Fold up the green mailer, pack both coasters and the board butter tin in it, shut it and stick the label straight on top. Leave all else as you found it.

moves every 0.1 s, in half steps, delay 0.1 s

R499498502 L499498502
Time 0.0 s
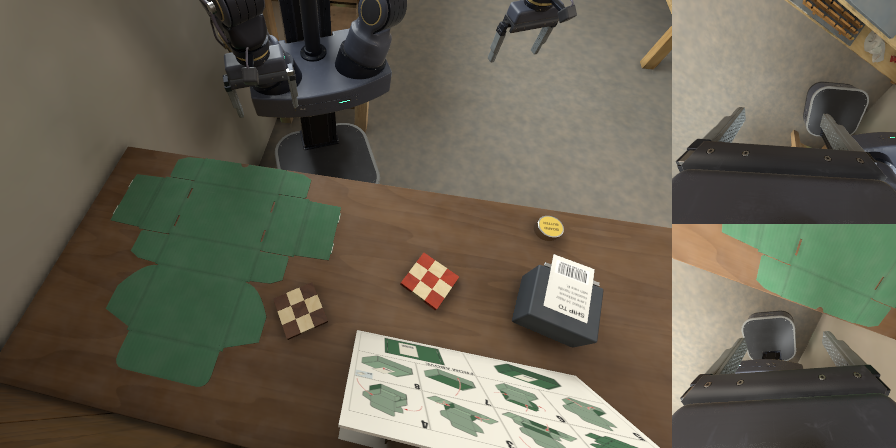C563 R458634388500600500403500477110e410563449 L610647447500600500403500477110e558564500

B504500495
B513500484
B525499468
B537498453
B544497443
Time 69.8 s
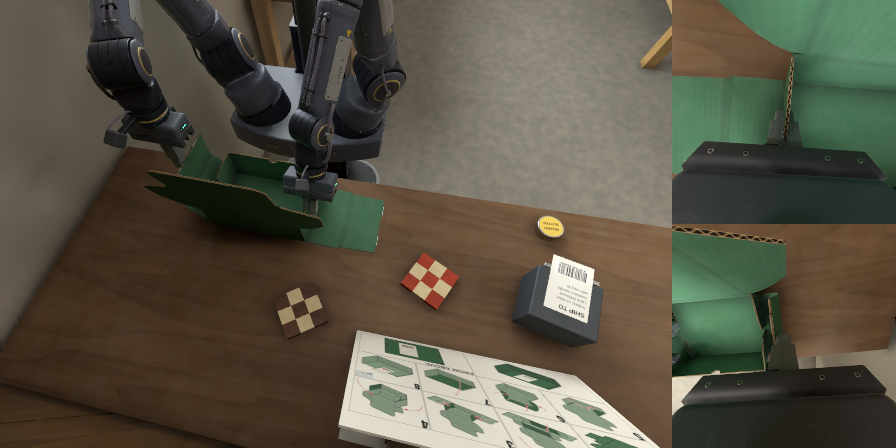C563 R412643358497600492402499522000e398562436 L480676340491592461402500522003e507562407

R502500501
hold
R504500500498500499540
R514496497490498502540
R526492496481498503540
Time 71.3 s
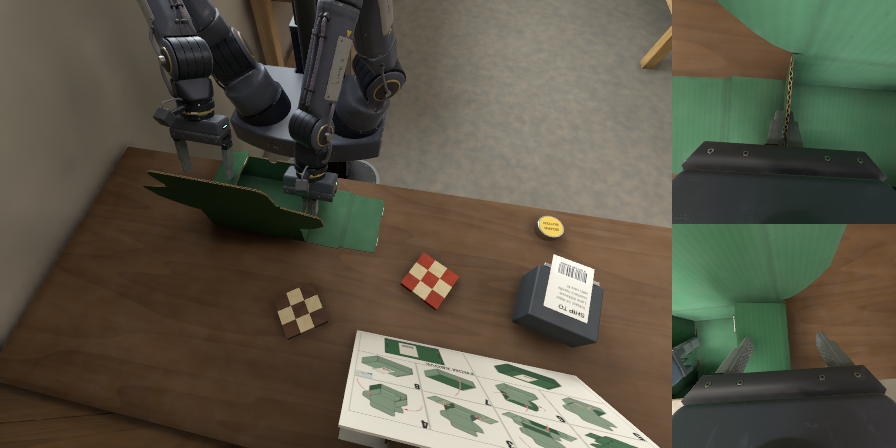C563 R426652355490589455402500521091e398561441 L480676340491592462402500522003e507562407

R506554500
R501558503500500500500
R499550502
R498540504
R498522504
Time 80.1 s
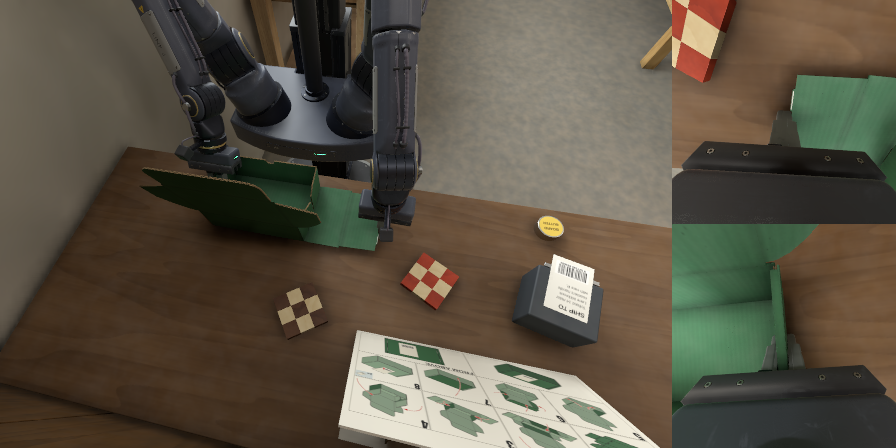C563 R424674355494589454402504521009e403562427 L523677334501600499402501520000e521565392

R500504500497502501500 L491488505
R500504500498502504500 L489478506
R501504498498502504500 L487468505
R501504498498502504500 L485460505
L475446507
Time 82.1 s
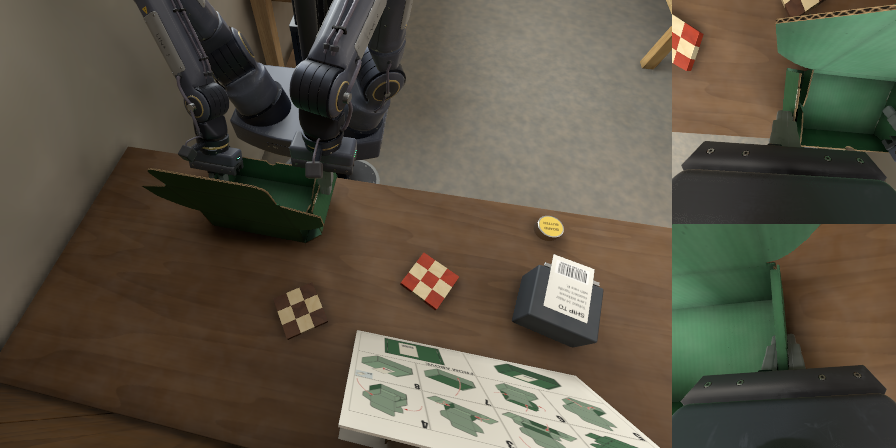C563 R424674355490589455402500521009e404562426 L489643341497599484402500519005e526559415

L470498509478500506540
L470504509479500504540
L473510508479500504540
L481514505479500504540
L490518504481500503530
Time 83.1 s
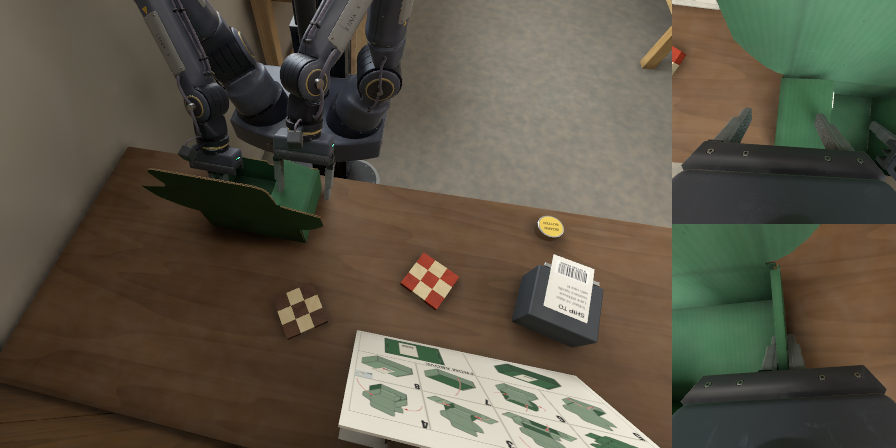C563 R424674355490589455402500521009e404562426 L478655344491588454402499519092e522558421

L501558503
L504550502500500500500
L504538502
L504522502
hold
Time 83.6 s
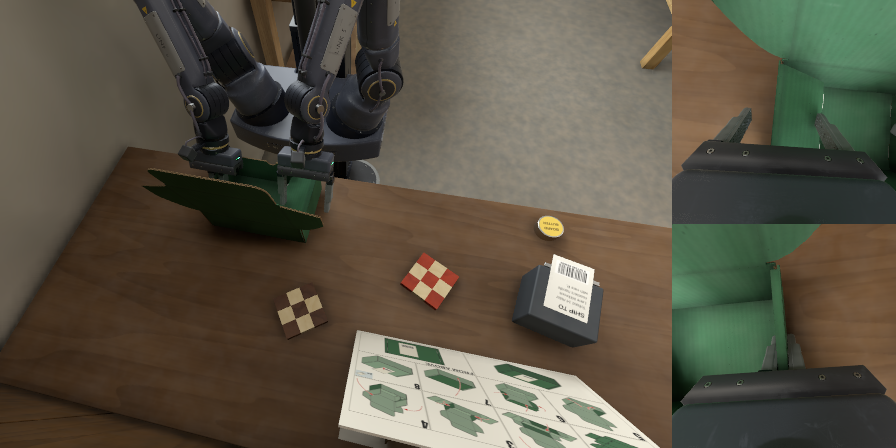C563 R424674355490589455402500521009e404562426 L478666344490588454402499519092e512559417

hold
hold
L501508503499500497460
L501516503500500496460
L504520502501500498460
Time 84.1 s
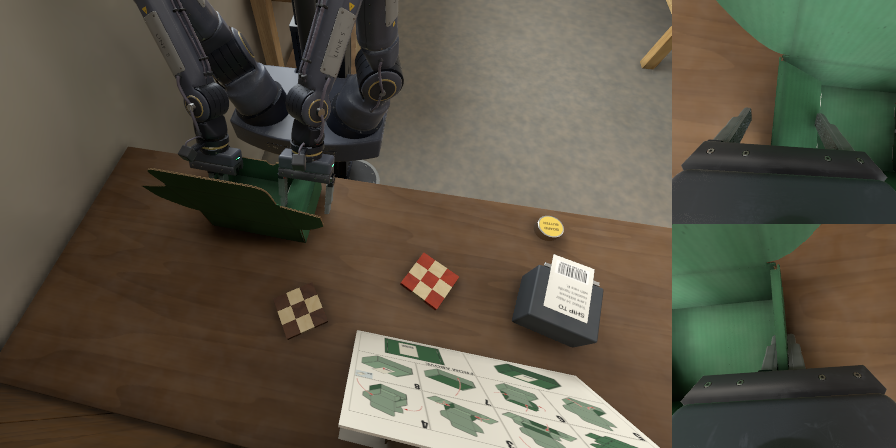C563 R424674355490589455402500521009e404562426 L478668344491588454402500519092e510559417

L509522499
L511520500
L510514498499500497460
L509508495498500499460
L506504492500500500460
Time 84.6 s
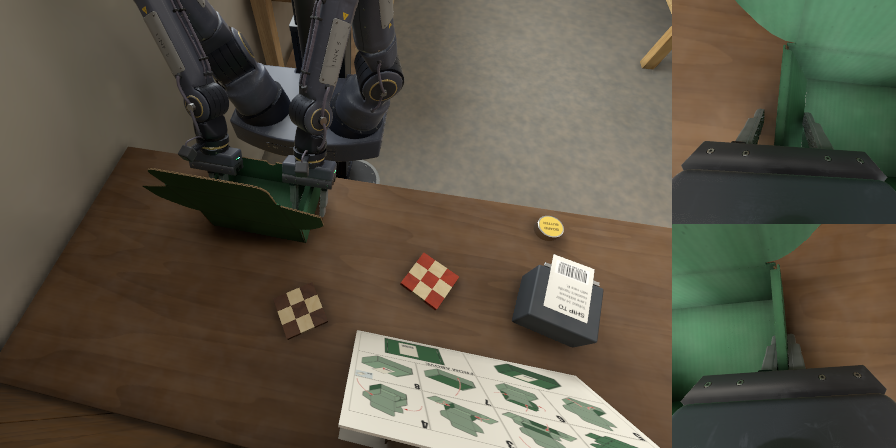C563 R424674355491589455402500521009e405562425 L479673343492588454402501519042e506560415

L508502492501500498465
L510500496
L505500498
L498500499
L498498499
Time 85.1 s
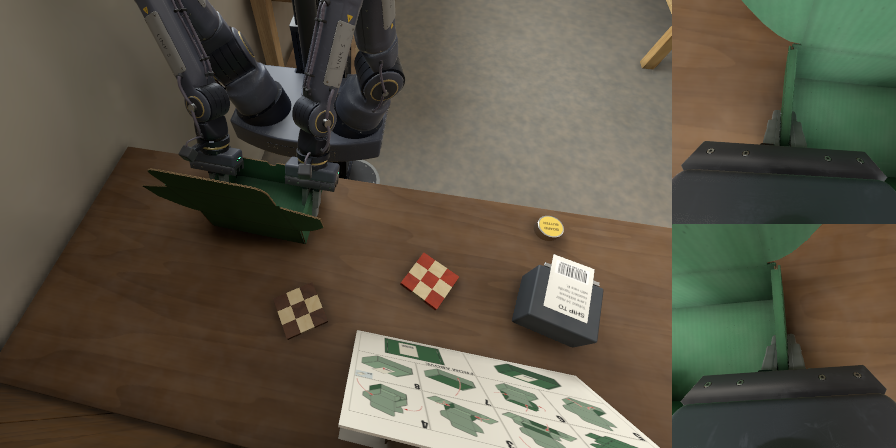C563 R424674355490589455402500521009e405562425 L480672342491588454402500520009e508560414

L498496499
L498494499
L498496499
L498510499
L500520500
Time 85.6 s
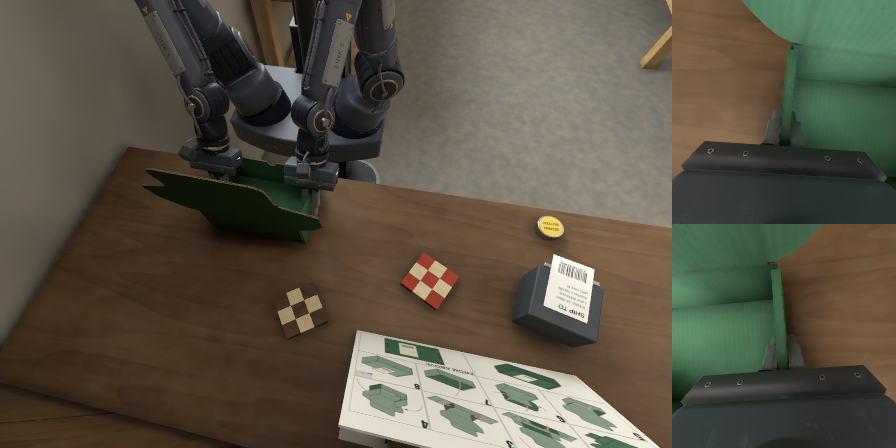C563 R424674355490589455402500522009e405562425 L480672342490588454402500521009e508560413

L500522500
L500526500500496500500
L500526500
L500524500
L500518500
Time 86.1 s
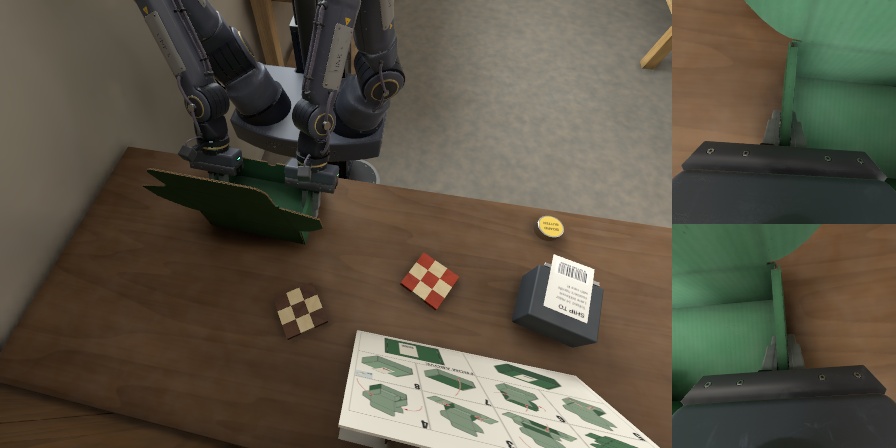C563 R424674355490589455402500522009e405562425 L480674342490588454402500521010e507560412

L500512500
L500510500
hold
hold
R500500500500500500500 L500500500500500500500
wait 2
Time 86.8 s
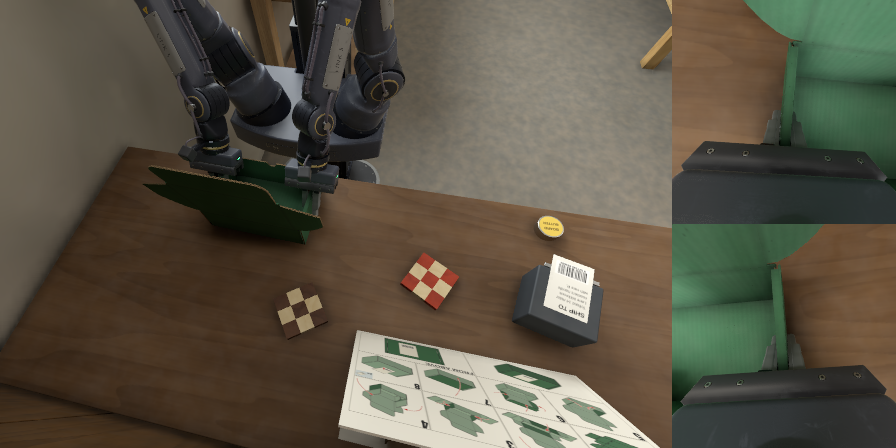C563 R424674355490589455402500522009e404562426 L480674342490589455402500521009e507560412

hold
hold
L501498503500500500500
hold
hold
hold
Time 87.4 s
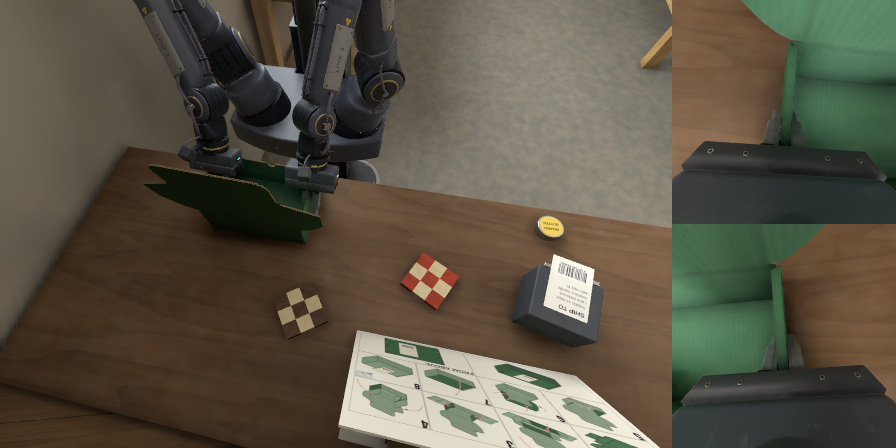C563 R424674355490589455402500521009e404562425 L480674342490589455402500522009e508560412

R501498503500500500517 L500500500500500500517
hold
hold
R500500500
R500500500
hold
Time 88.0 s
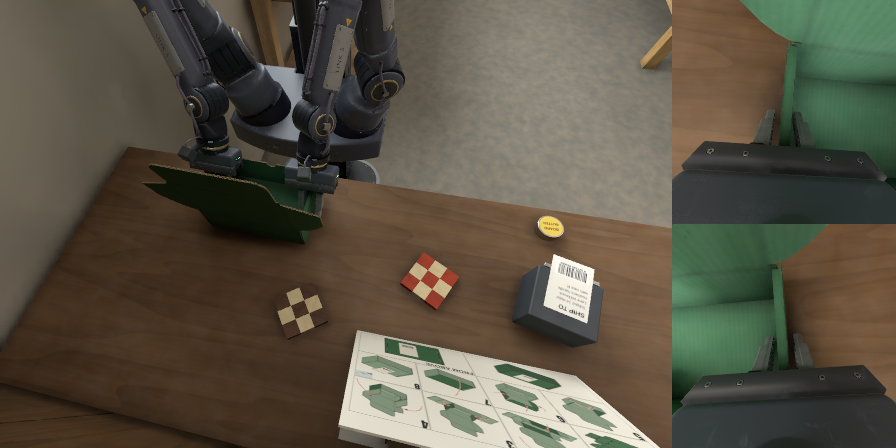C563 R424674355491589455402500521026e404562426 L480674342490589455402500522026e508560412

R500490504497500501500 L501490507498498499500
R504456521 L504458521498496499500
R507424535 L507428535
R510410543498500499500 L508412542
R500416537501494503500 L511418524503502499500
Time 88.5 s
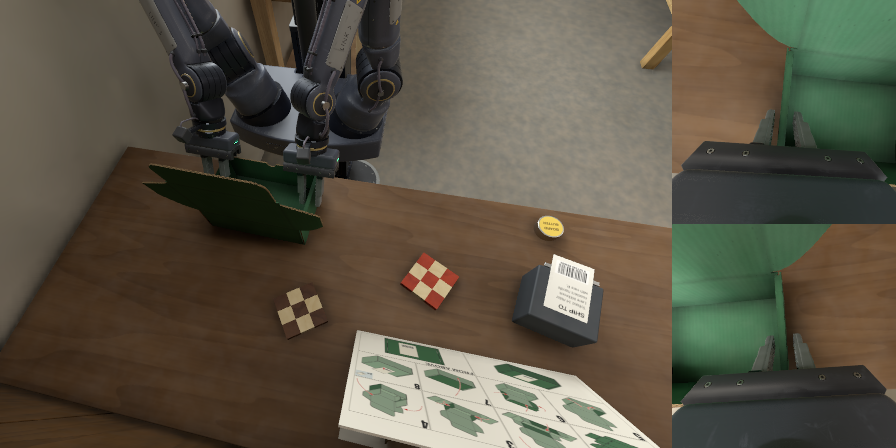C563 R425660361490588454402501522026e398561442 L481660348491588454402500520026e522558423

R467434523510476508500 L518440473508508497500
R437450510516458513500 L530462430512512492500
R421456508517450516500 L553484420515516491500
R420456510516450518500 L577498435516516492500
R417452511518446519500 L596506443516518492500
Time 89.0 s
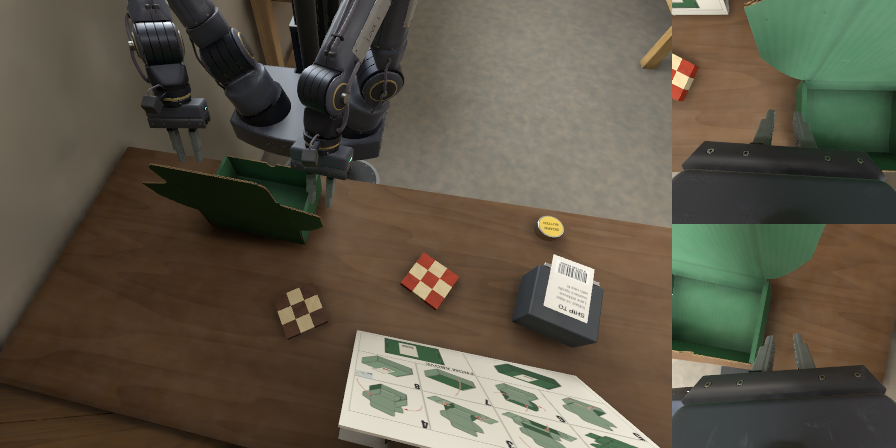C563 R409645365495592462402488485026e393564458 L493651334492594466405503531026e530559415

R417454511520446519500 L599514451516518492500
R417454511518446519500 L601518451516518492500
R423456509516450518500 L599518451516518492500
R454474507510470513500 L595518451514518493500
R485492505504488506500 L596518447515518491500e485526427
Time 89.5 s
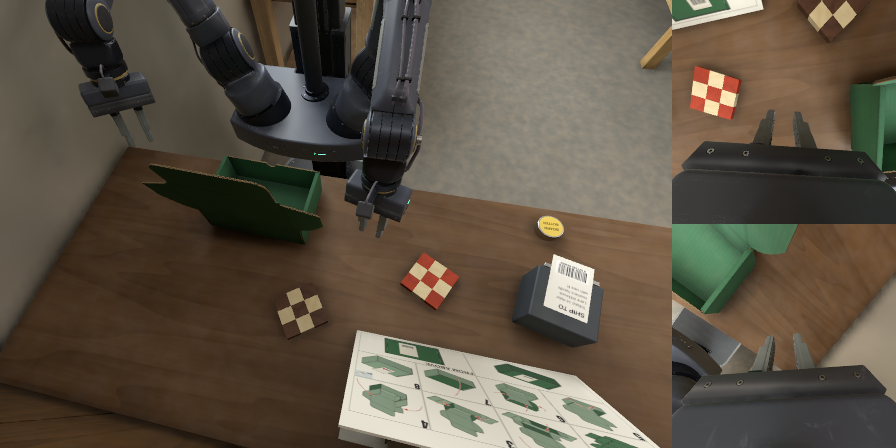C563 R390634367495597474421481442026e393564460 L522656319494599484413503549026e529563400

R499500502 L594520446516518492500e485534418
L594522442516518492500
L592522441516516492500
L586520445514516493500
R501498503 L553512468509510495500
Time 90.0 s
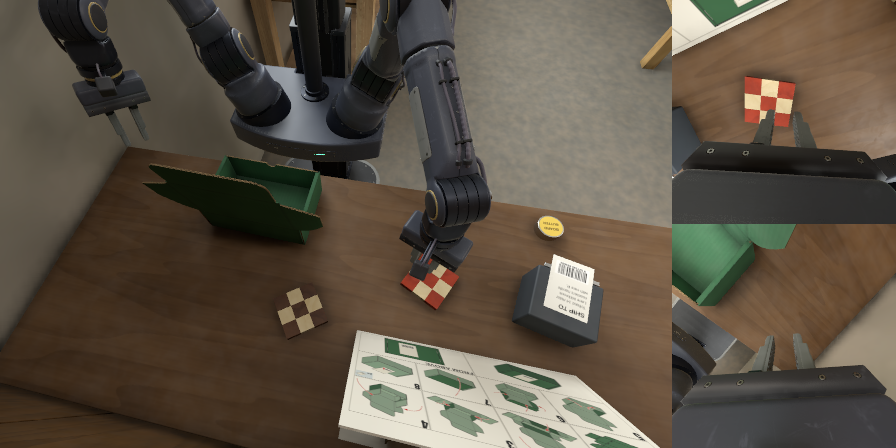C563 R390634367495597475421480442026e393564459 L546662303500600500422500562026e529575376

L518502493
hold
hold
hold
hold
L497512503497500501540
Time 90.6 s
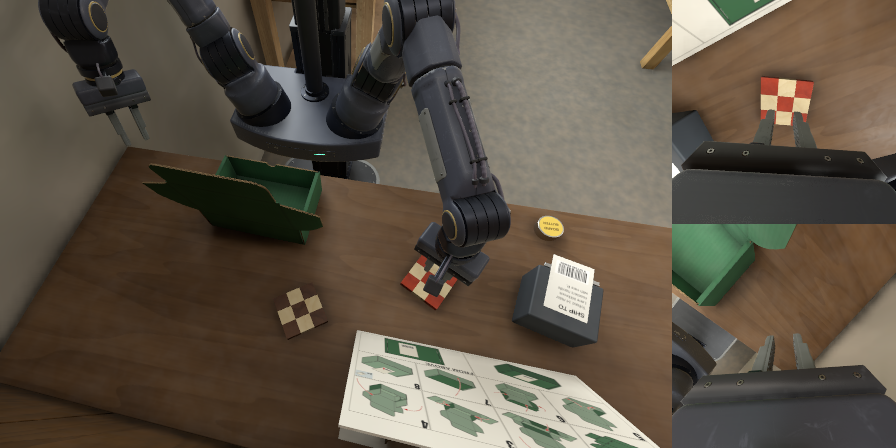C563 R390634367495597475421480442026e393564460 L547662303501600500422500562026e529577374

L496522505497500501540
L498516504500500500540
L499504502500500500540
L499498502500500500540
L499504502500500500540
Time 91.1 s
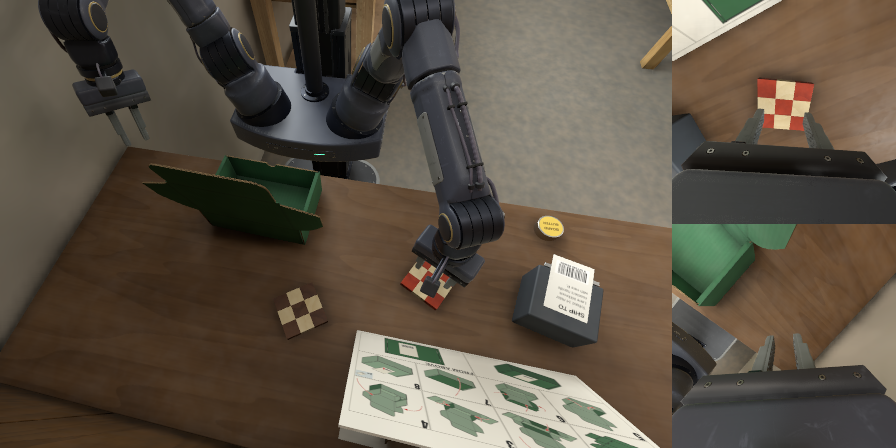C563 R390634367495597475421480442026e393564460 L546665303500600500422500562066e529577374

L502534501500500500540
L502562501500500500530
L501556503
L499534502
L499512502
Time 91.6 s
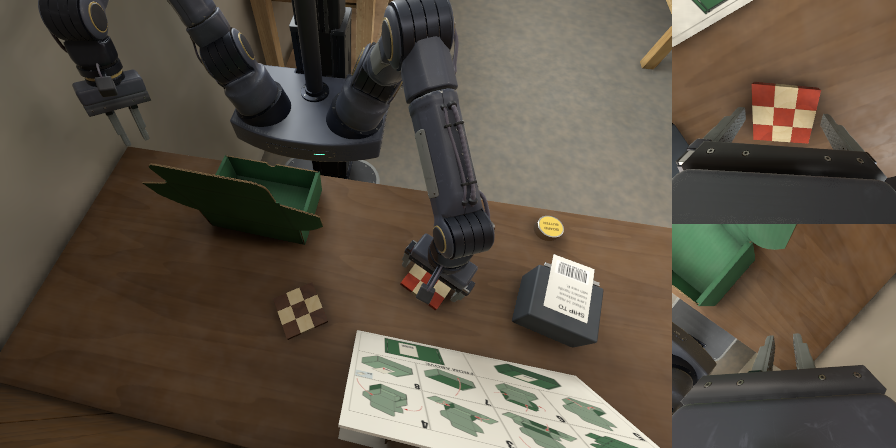C563 R390634367495597475421480442026e393564460 L546677303500600500422500562110e529581370

hold
hold
hold
L499498502500500500460
L499498502500500500460
L499498502498500499460
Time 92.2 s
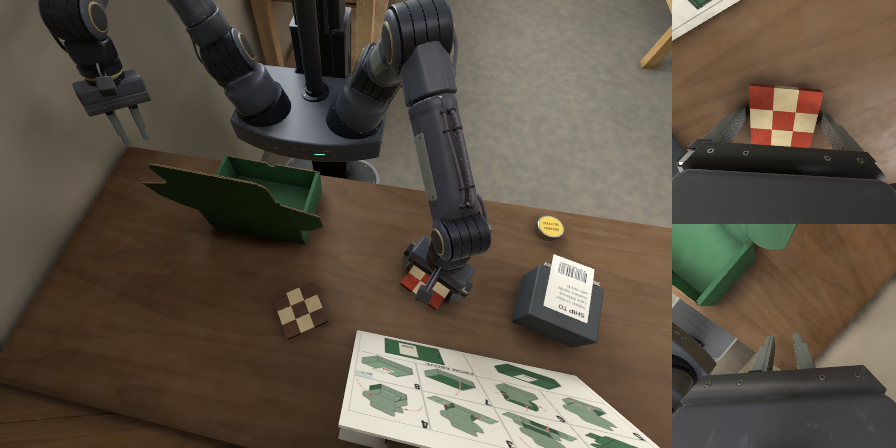C563 R390634367495597475421480442026e393564460 L546677303500600500422500562105e529581370

L501498503498500499460
L501498503500500500460
L500500500500500500490
L500496500499500502490
L499480502499500502490
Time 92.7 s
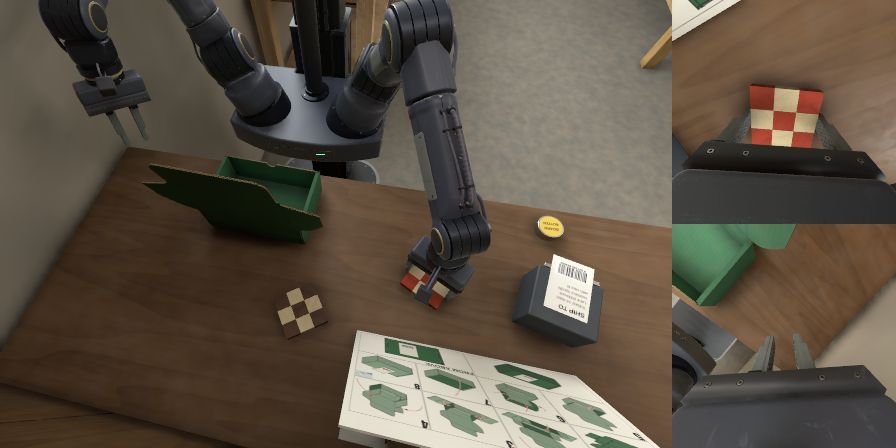C563 R390634367495597475421480442026e393564460 L546677303500600499422500562089e529580370

L495462507500500500500
L466454529
L434454553500498500500e472456556
L417454563500492500500
L416456560500488500500
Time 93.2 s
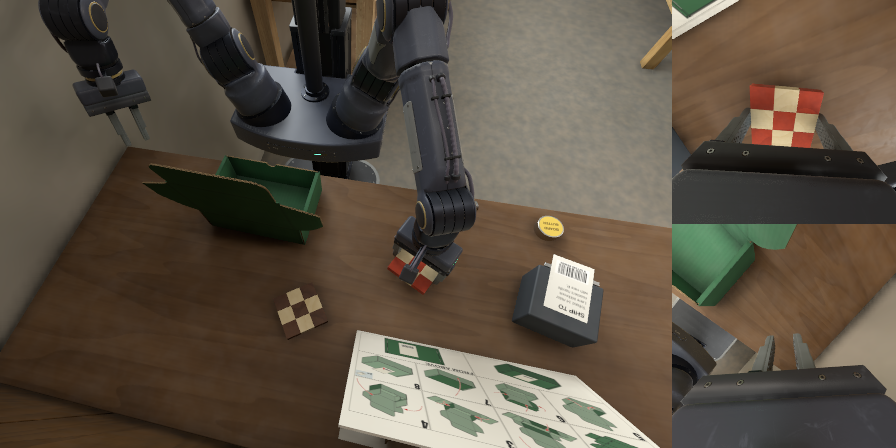C563 R389634367495597475421480442026e393565460 L532665314500600499420501559089e525571382

L414458559502486501500
L412460559502484501500
L413462557502484501500
L411464556500486500500
L410464553500486500500
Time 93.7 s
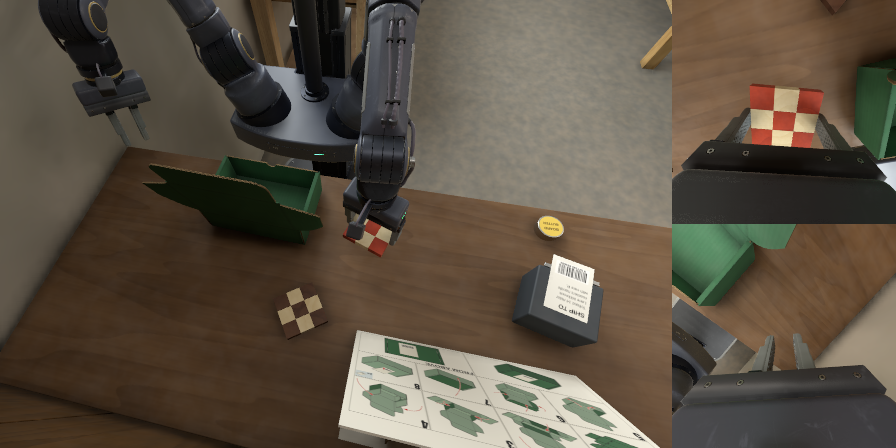C563 R389634367495597475421480442026e393564459 L510656328500600499413501549089e521563398

L409466551502486501500e477486538
L405472549502486501500
L403480546500486500500
L400488541500486500500
L395492538502486501500
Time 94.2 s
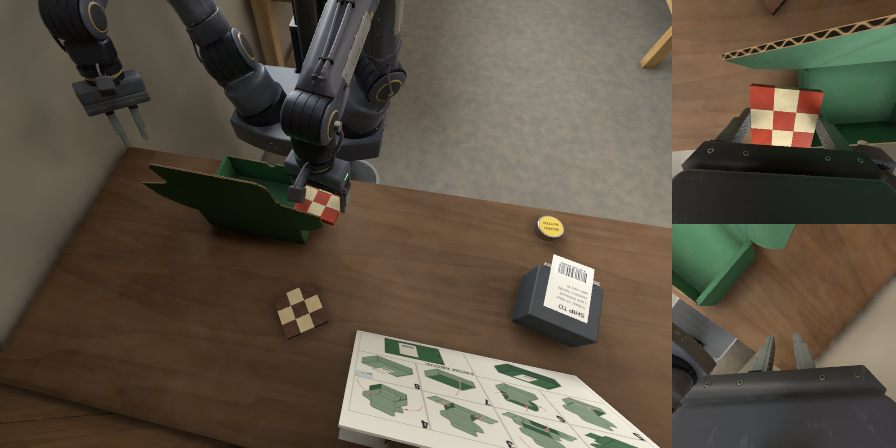C563 R389634367495597475421480442026e393564459 L483649340501600499407501536089e513561406

L395498534501486503500
L399504529499486502500e438510509
L395506527499486502500e429516509
L400506527500486500500
L441504516
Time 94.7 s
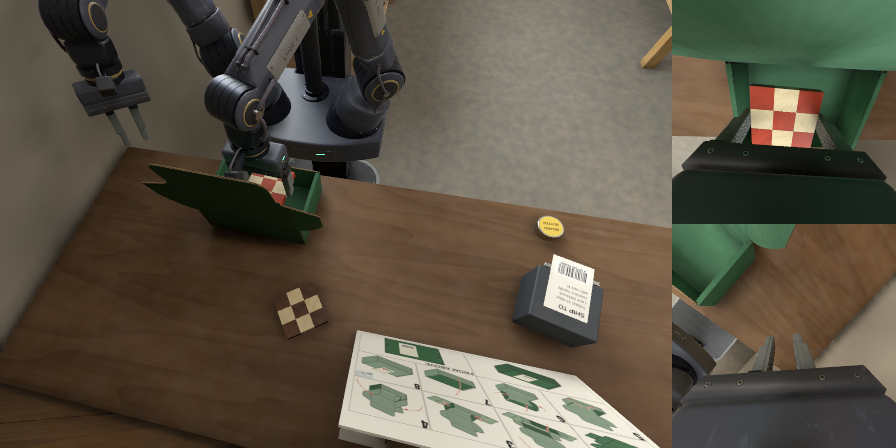C563 R389634367495597475421480442026e393564459 L454650348501600500403501523089e496564409

L482500506499498502500
hold
R504498502 L504498502
hold
hold
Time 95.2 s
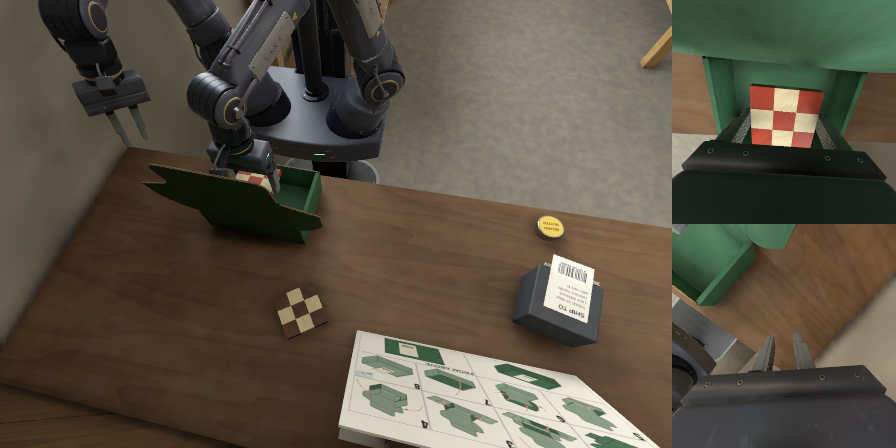C563 R389634367495597475421480442026e393564459 L452651349500600499402500522089e495565409

L504526500
L507556499
L506568500
L504566502
L501564503500500500500
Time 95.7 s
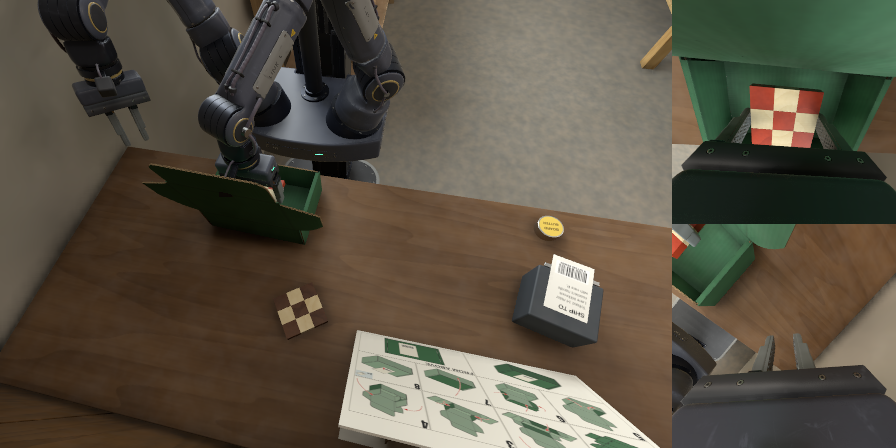C563 R389634367495597475421480442026e393564459 L452666348500600500402500522089e491567405

L502560501
L502550501
L504534502
L503516503
hold
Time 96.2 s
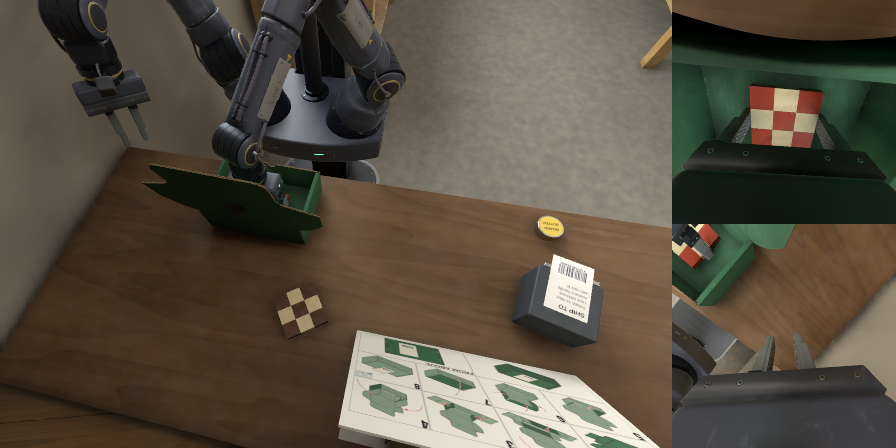C563 R389634367495597475421480442026e393564459 L452676349500600500402500522089e486570401

L502498501
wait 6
L502498501502500501515
hold
hold
hold
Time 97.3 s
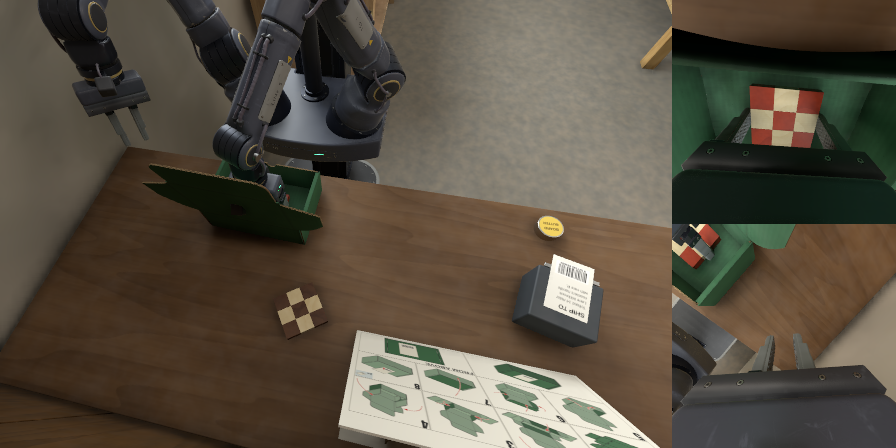C563 R389634367495597475421480442026e393564459 L452676348500600501402500522089e486570401

hold
hold
L504476502
L504436502
L502406501e530476532
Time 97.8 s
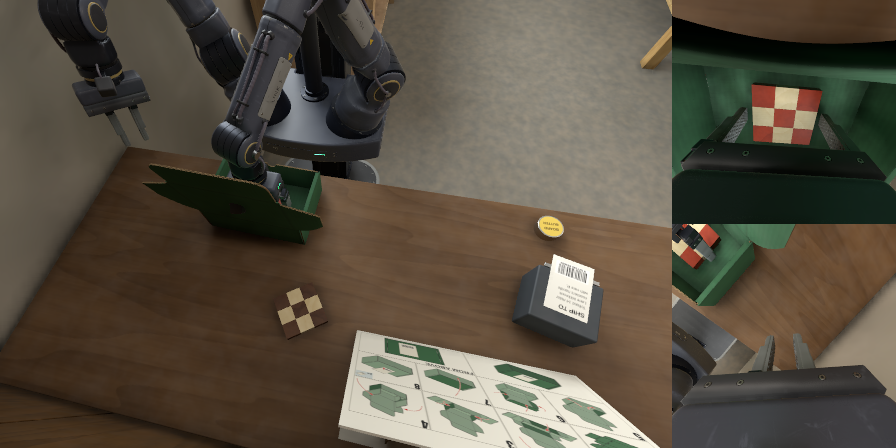C563 R389634367495597475421480442026e393564459 L453667348500600500402500522104e489568403

L501400503
L526420496498504499500
L571454482497514501500
L602478474497522503500
L612486471497524503500
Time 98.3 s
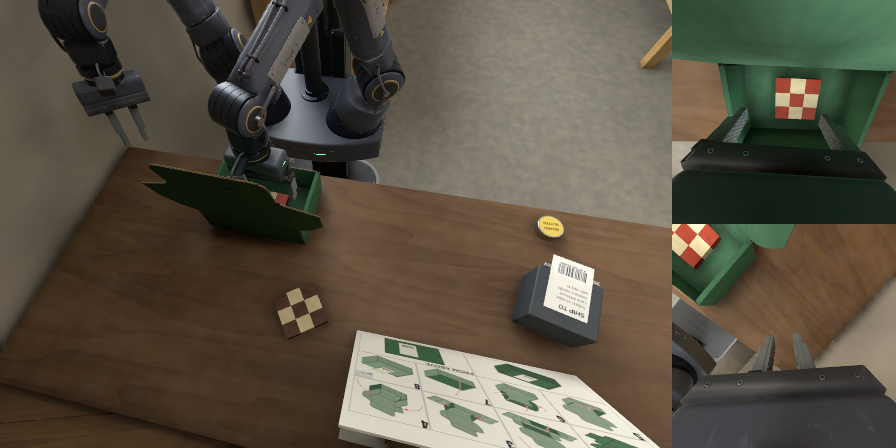C563 R389634367495597475421480442026e393564459 L465653345499600499405499531104e504562407

L609486472497524503500
L609484472497526503500
L604486466497524503500e557496498
L598486457497522503500e541500491
L594486442495524502500
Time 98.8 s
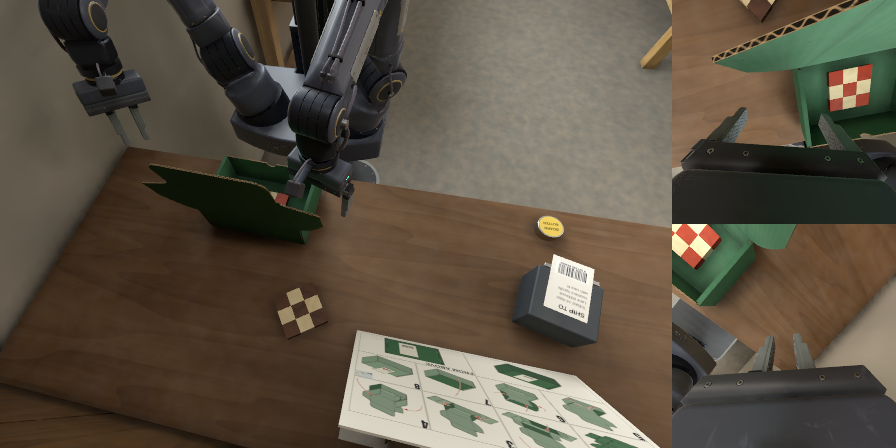C563 R390634367495597475421480442026e393564459 L496648334494600496416497554104e522561406

L580486429495524502500
L567486413495524502500
L549490404497524503500
L527498399497524503500
L499508400495524502500
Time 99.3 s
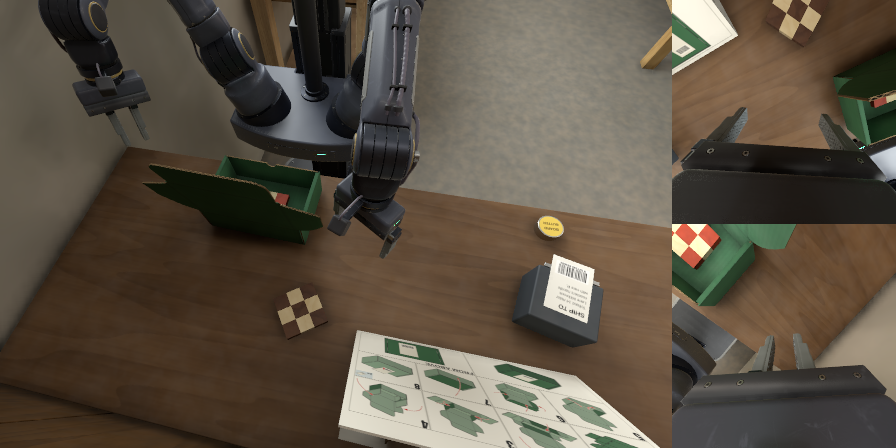C563 R390634367495597475421480442026e393564459 L510647308490599495431497572104e522567389

L467520408495524502500
L435532427495524502500
L416538447494524504500
L406540460494524504500e453544456
L404542464494524504500e450546459
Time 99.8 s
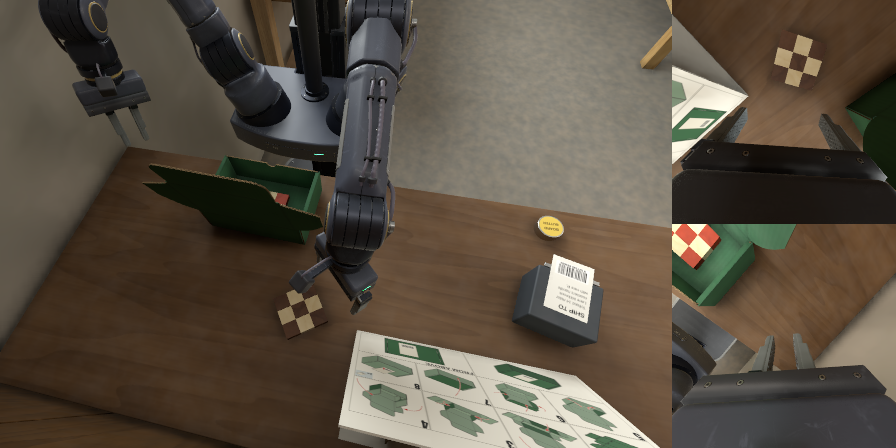C563 R390634367495597475421480442026e393564460 L493655292487599494447498585104e512580371

L402544465494524504500
L428534476497518503500
L465516490
L494500500
hold
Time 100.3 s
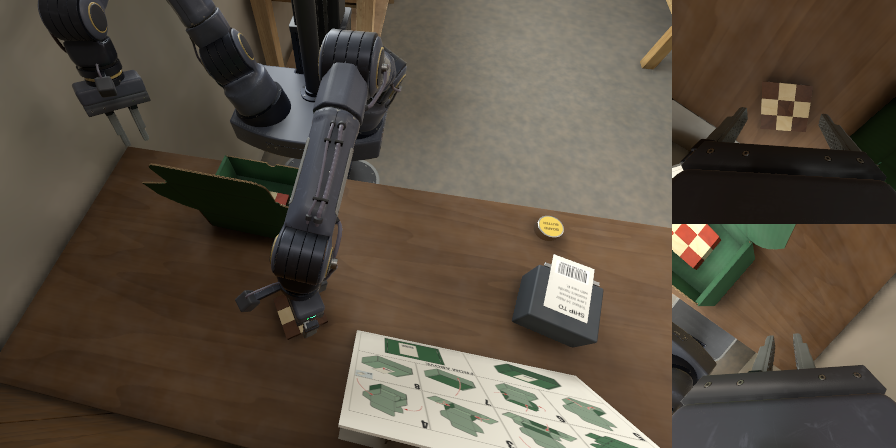C563 R389634367495597475421480442026e393564460 L478662286484599494459499591104e505588365

hold
hold
L498508506498500499506
L494522508
L495546507
L498564504
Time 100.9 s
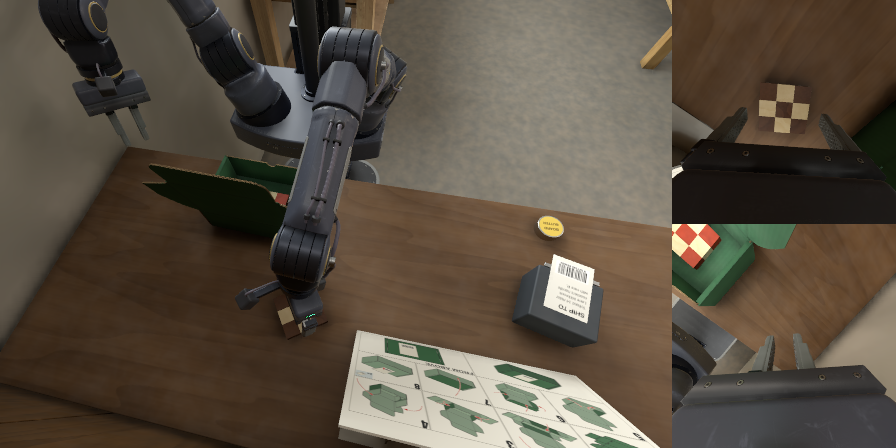C563 R389634367495597475421480442026e393564460 L477666287484598493459500591105e504589365

L502556501
L502532501
L501514503
hold
hold
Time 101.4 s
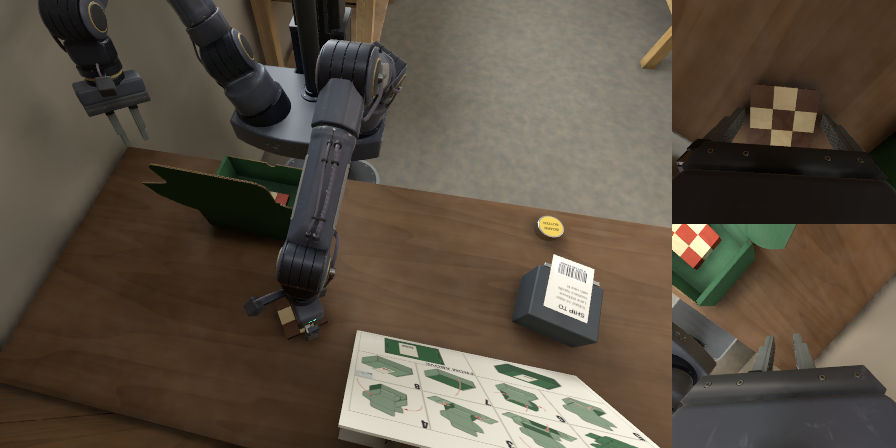C563 R389634367495597475421480442026e393564460 L476677287484599493459500591110e503591363

L501498503497500501460
L501498503499500502460
L501498503500500500460
hold
L501498503500500500460
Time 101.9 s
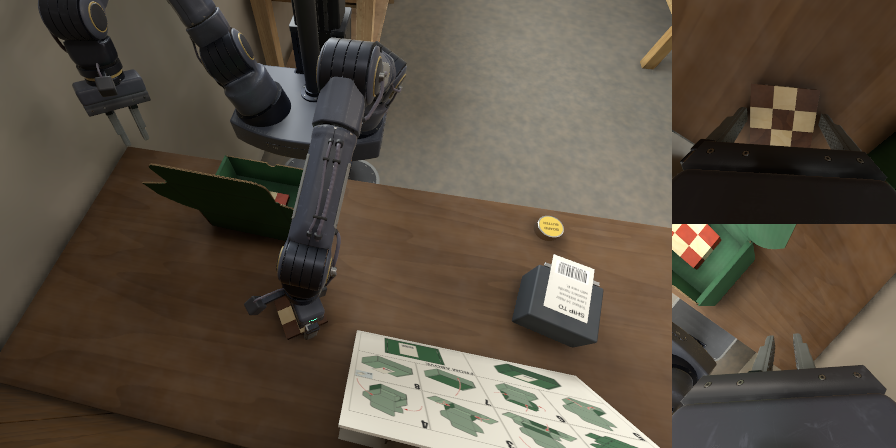C563 R389634367495597475421480442026e393564460 L476677287484598492459501591090e503591363

L501498503500500500490
L502496501500500500490
L500480500500500500490
L507462503
L544454514
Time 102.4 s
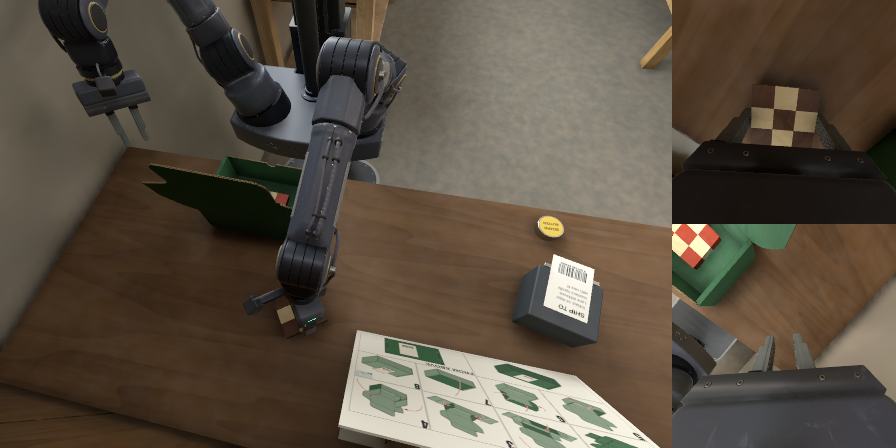C563 R389634367495597475421480442026e393564460 L478672288484598492459500591089e504590364

L583456524
L602460530500492500500
L606460532500484500500e545458536
L602462530500482500500
L595462531500480500500
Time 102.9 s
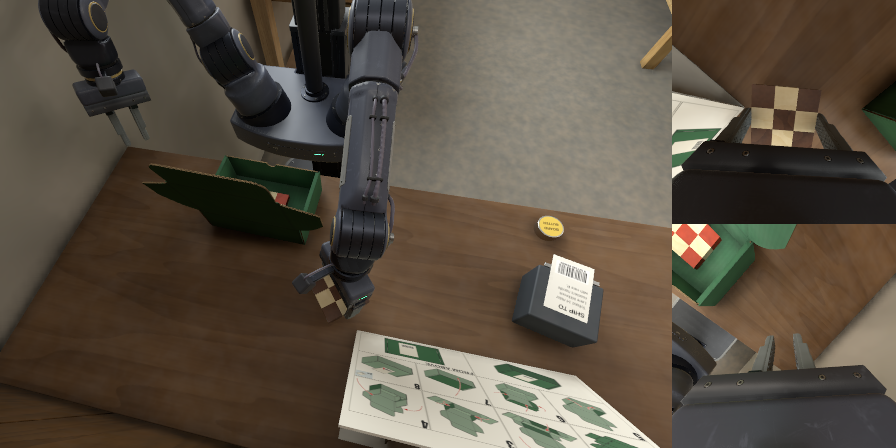C563 R390634367495597475421480442026e393565460 L502662295484598490451501587089e517577374

L592456545503476499500
L574454562502478501500
L531460580500478500500
L491466594501478498500
L457472597501478498500
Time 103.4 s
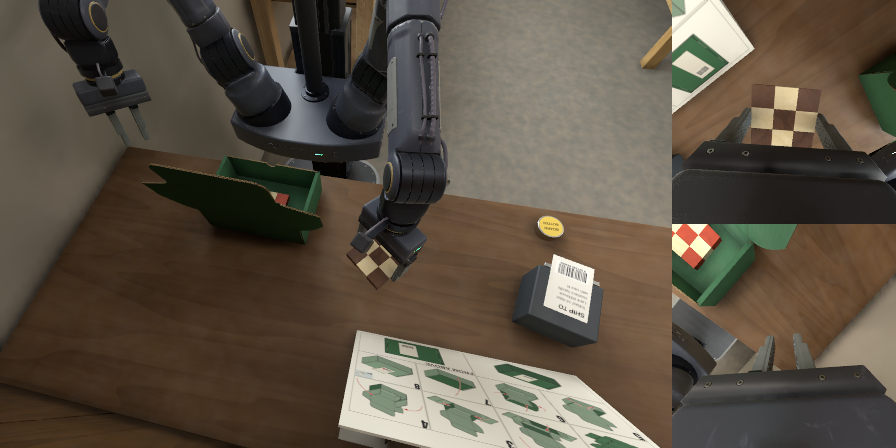C563 R390634367495597475421480442026e393565460 L516651313487598487433501574089e527565393

L441478593502478501500
L434480589502478501500
L433482591502478501500
L433482591500478500500
L435482588500478500500
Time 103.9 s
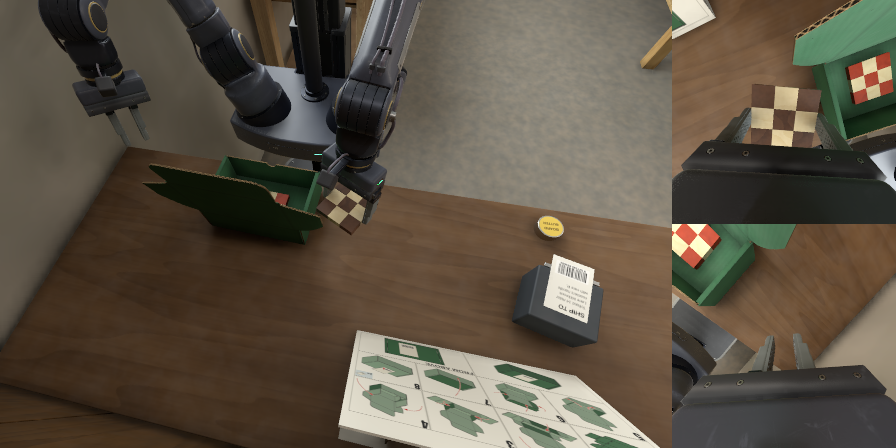C563 R390634367495597475421480442026e393565459 L497646340490598484417501556089e535560413

L430482588502478501500
L427484580502478501500
L416492566502478501500e473492513
L403500546502478501500
L397512513500478500500
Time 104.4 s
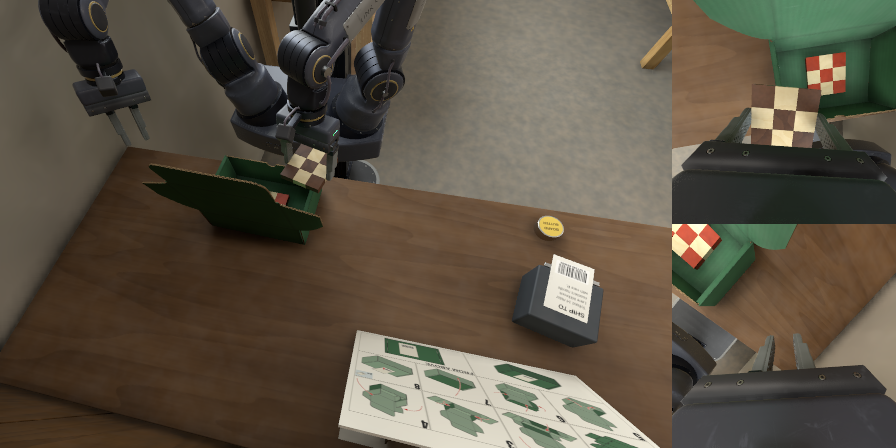C563 R390634367495597475421480442026e393564459 L473644357494598483407500538089e531559418

L396522484500478500500
L400526464499478502500
L410528456499480502500
L446518469499488502500
L483506489
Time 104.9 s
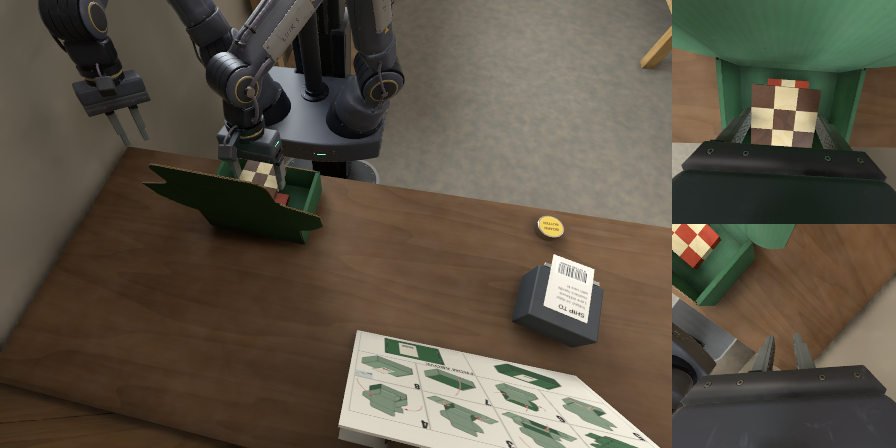C563 R389634367495597475421480442026e393564459 L452650349497598483403501522089e503561412

hold
L504496502499500502500
L503504499
L503534499
L503564499502500501500
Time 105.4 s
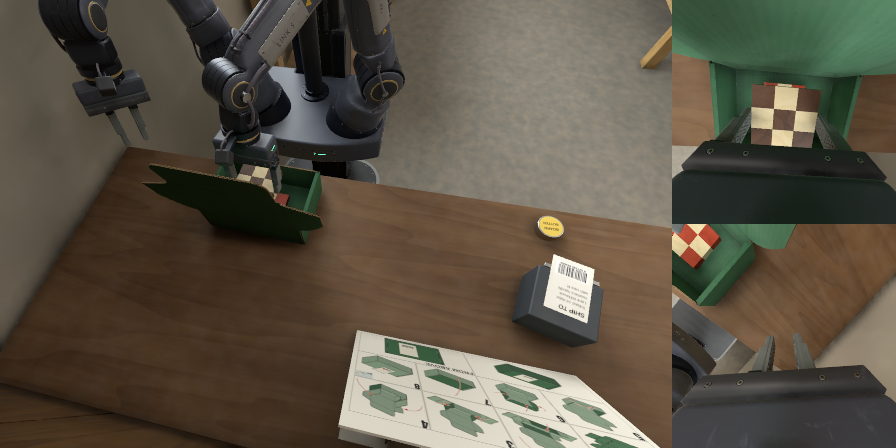C563 R389634367495597475421480442026e393564459 L452655348496598483403500522089e502562411

L503578499
L502578501
L502558501500498500500e466514488
L501536503
L503516503
